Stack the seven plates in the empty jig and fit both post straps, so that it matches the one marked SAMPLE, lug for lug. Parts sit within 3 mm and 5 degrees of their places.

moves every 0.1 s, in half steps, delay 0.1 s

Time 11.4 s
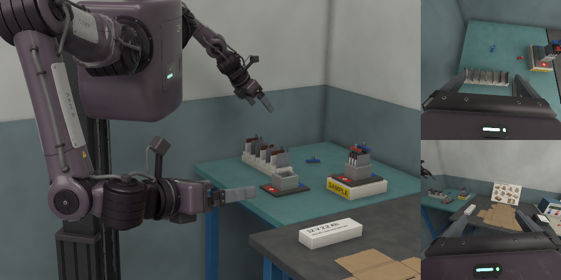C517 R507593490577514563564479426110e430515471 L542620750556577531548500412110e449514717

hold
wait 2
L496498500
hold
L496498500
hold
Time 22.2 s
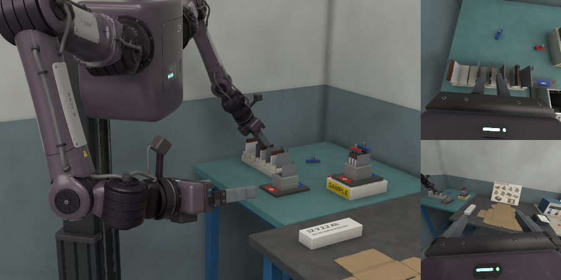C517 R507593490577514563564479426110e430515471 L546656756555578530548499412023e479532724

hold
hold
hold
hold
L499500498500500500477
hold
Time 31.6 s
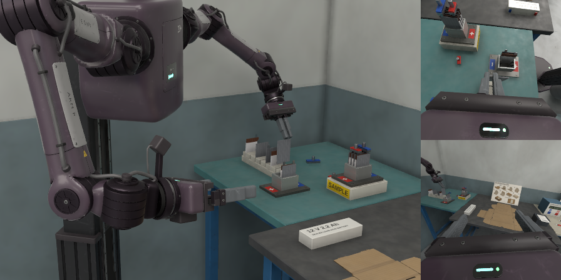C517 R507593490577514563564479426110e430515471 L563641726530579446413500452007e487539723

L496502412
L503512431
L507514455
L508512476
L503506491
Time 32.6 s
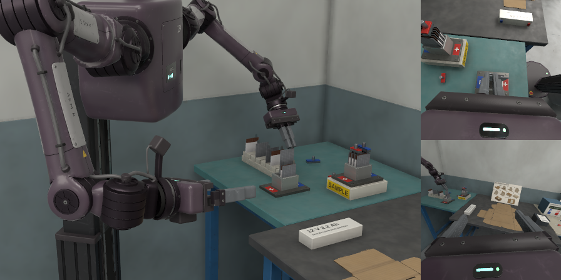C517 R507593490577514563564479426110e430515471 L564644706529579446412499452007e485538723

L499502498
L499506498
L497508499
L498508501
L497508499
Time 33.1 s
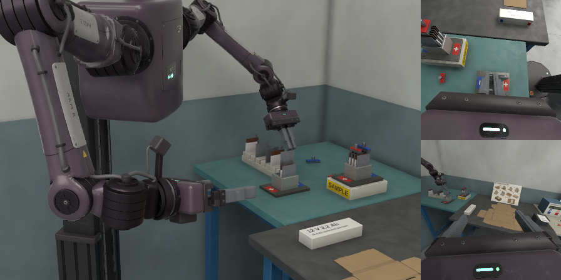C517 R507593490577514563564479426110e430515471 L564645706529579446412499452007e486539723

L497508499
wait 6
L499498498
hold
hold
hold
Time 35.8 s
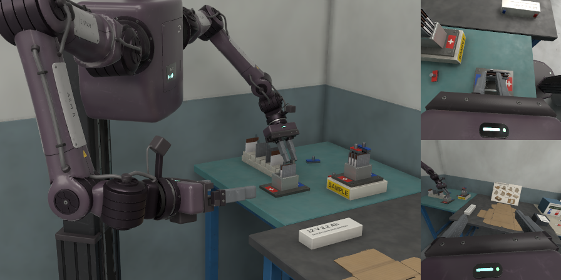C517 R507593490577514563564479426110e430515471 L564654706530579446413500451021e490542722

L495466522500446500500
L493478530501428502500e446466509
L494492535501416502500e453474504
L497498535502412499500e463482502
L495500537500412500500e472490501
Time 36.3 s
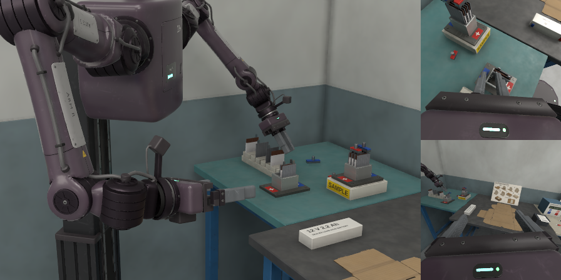C517 R507593490577514563564479426110e430515471 L563649714554580473457500410021e477534724

L497498535500412500500e484498501
L495500537501412502500e496506500
L493500538501410502500
L494500539501410502500
L496500538501412502500
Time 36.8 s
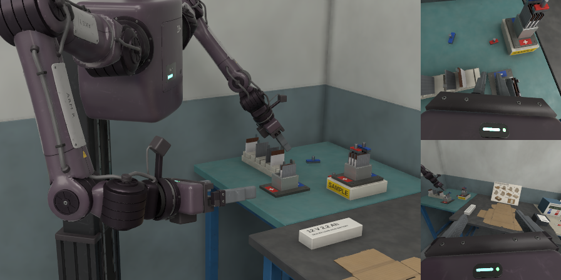C517 R507593490577514563564479426110e430515471 L562649723555580522539499408021e478535724

L493500538499412503500
L496498538499410503500
L497498540501410502500
L494496539501410502500
L493496538499410503503
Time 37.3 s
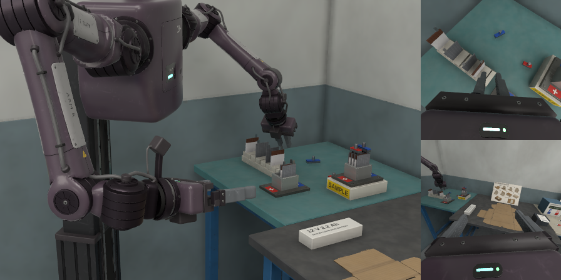C517 R507593490577514563564479426110e430515471 L562649733525581553591499459021e492543722

L492498539499410503500e597534452
L492504536499412503500e593532445
L494518528498426501500
L493532519498444501503
L492532510498470501500
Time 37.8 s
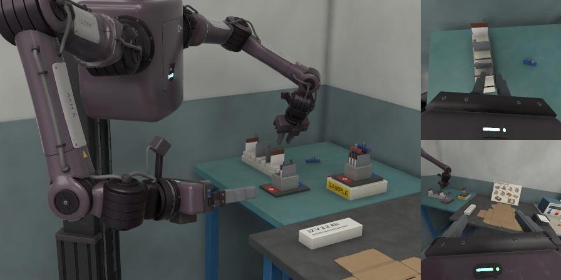C517 R507593490577514563564480426110e430515471 L561652743477582552591500541024e518554707

L497524502500490500500
L496510500
hold
L497498499
hold
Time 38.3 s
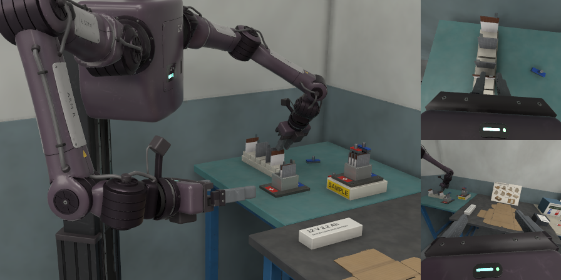C517 R507593490577514563564479426110e430515471 L560657744472582550587500549024e520557704

hold
hold
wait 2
L497498499500500500476
hold
hold
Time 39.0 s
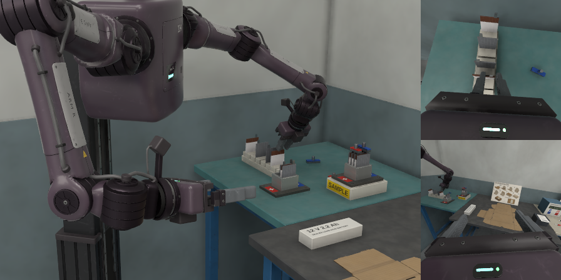C517 R507593490577514563564479426110e430515471 L560657744472582550587500549024e521557704

hold
hold
hold
L498492501
L498482501
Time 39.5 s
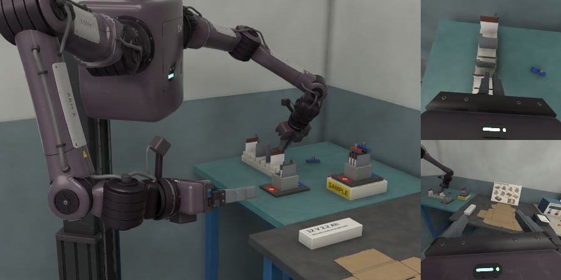C517 R507593490577514563564479426110e430515471 L561656744472582550587500549007e520557704

L497464499500502500500
L496444498500504500500
L496438493500520500500
L494450483500546500500
L491464475500564500500
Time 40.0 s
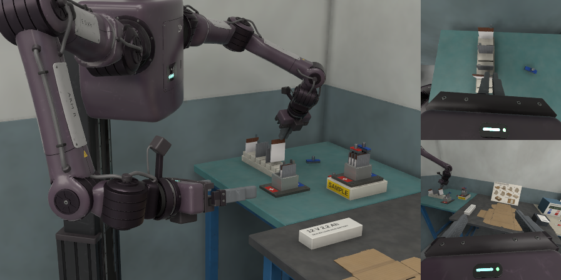C517 R507593490577514563564479426110e430515471 L560644742481582554595500532007e511549713

L491478470500576500500
L490488466500582500500
L490496466500584500500
L492500465497586499500
L492500465497586499500e392464517
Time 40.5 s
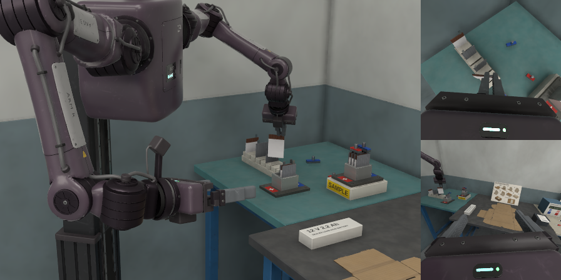C517 R507593490577514563564479426110e430515471 L558641734520582554594501465007e491541722

L492498465497586499500e403464508
L493498467499586498500e422464500
L494498468499586498500e445460495
L494498468499586498500e458468494
L496498467499586498500
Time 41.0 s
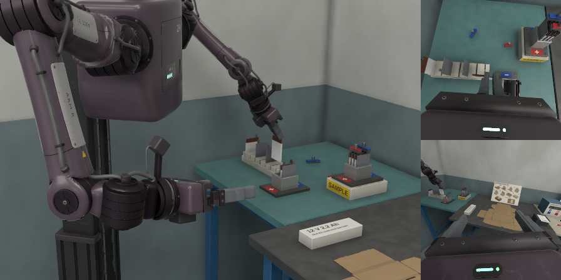C517 R507593490577514563564479426110e430515471 L556640724554582519532500405007e466530724

L494498468499586498500
L491500468500586500500
L491498468500586500500
L491498468500586500500e525504503
L491498468500586500500
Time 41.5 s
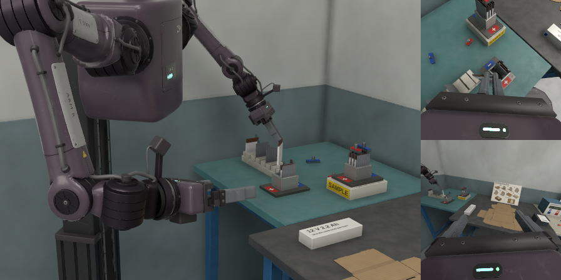C517 R507593490577514563564479426110e430515471 L554640715551582474453501412007e468527723

L494500466499582498500
L498508461498570501500
L505512459498554501500
L507514467500530500500
L506512480502510499500
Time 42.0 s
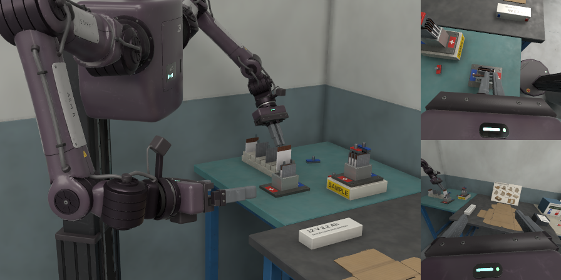C517 R507593490577514563564480426110e430515471 L555643705528582450413500451007e480531724

L502504489
hold
hold
hold
hold
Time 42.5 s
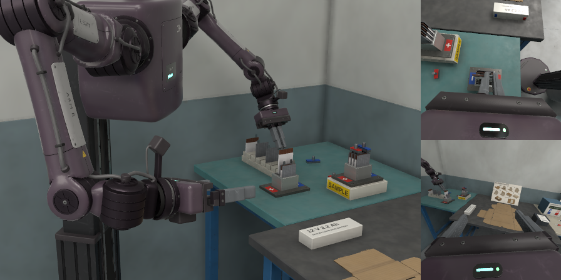C517 R507593490577514563564479426110e430515471 L556643704528582450413500451007e481532724

hold
L497500499
L497504499
L497508499
L498510501
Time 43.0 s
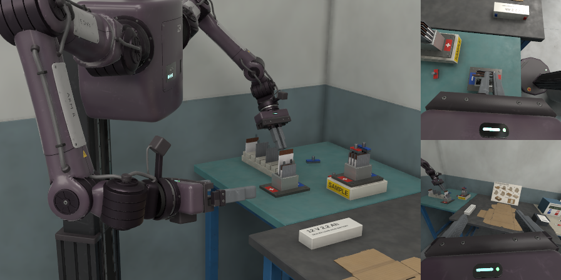C517 R507593490577514563564479426110e430515471 L556645703528582450413500451007e481533724

L498510501
L498506501
L497502499
hold
hold
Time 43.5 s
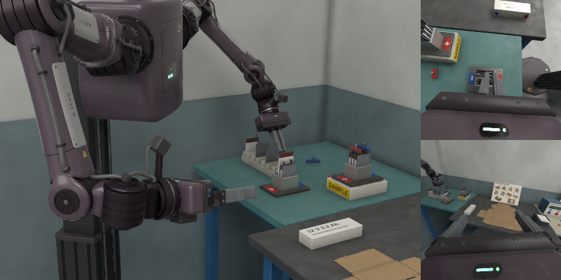C517 R507593490577514563564479426110e430515471 L556646704528582450413500451007e482533724

L497510499
L498522501
L500532500
L498538501
L497530499
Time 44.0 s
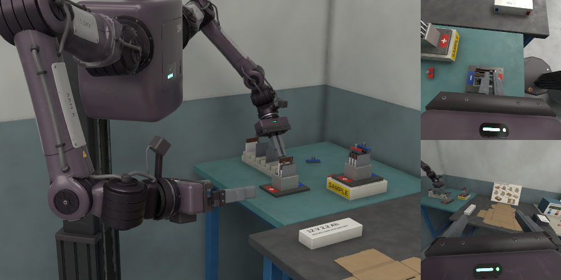C517 R507593490577514563564479426110e430515471 L556653704528582450413500452007e486537723

L497518499500500500514
L497508499
hold
hold
hold
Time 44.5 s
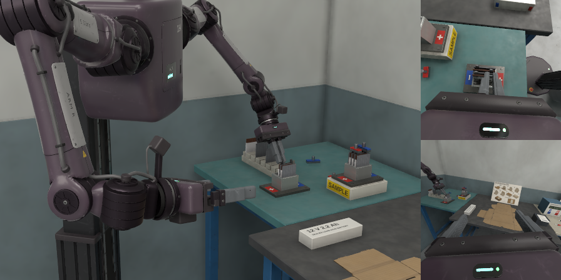C517 R507593490577514563564479426110e430515471 L556656704528582450413500452016e487539723

hold
hold
hold
L497486499
L497472502499494498500
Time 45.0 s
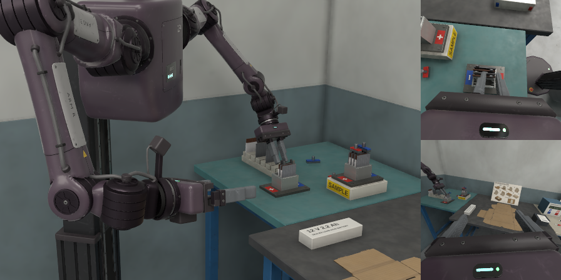C517 R507593490577514563564479426110e430515471 L556655703528582450413500452021e487538723

L495466515499472498500
L493468526500446500500e453466504
L491480534499428498500e447470503
L492492539499416498500
L492498543499412498500
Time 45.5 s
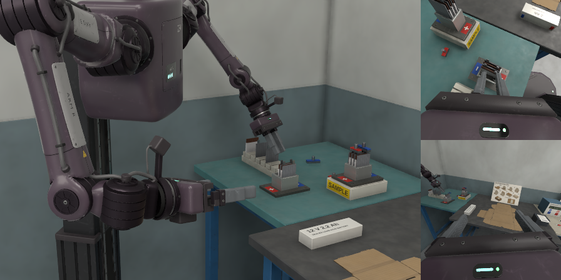C517 R507593490577514563564479426110e430515471 L555649711550581470449500414021e475530724

L492498543501412497500
L492500543501410497500
L492500543501410497500e491508501
L490498544501412497500e498518501
L490498544502412499500e507520503
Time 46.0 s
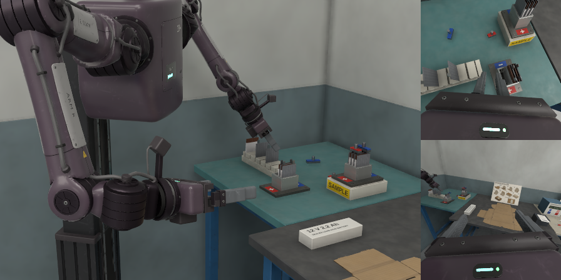C517 R507593490577514563564479426110e430515471 L553649723557580518531500405021e472530724

L490500544502412499500
L492500543502412499500
L492502543502412499500
L494500542503414501500
L493496545503414501500
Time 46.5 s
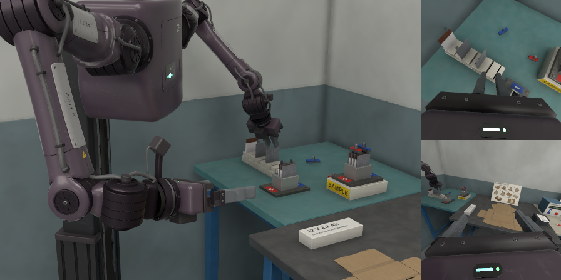C517 R507593490577514563564480426110e430515471 L551650734526579555591499458021e484539724

L491496546503410501503
L490498544502408503500
L488500541502410503500
L488514534501424502500
L491532523501444502500
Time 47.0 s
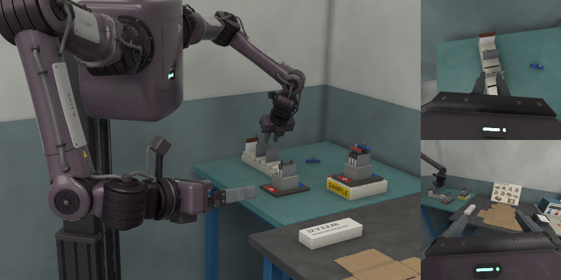C517 R507593490577514563564480426110e430515471 L550650745482578559595499530024e505547717

L493532512501468502500
L495524503
L496512500
hold
hold
